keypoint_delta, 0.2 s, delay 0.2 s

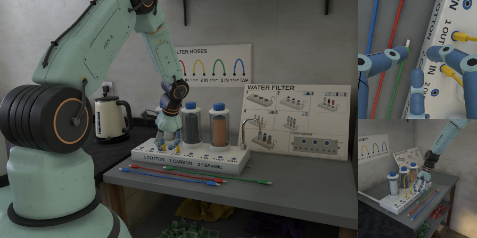R -78 393 1067, -22 93 30, 61 -11 78, 27, tips 0 -22 147, 19 11 147, -18 10 147. Base. Camera 495, -2 27 96, 100 6 0

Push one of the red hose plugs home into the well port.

R478521499446468517464504474t500501500i499500499m500500500 B500500500
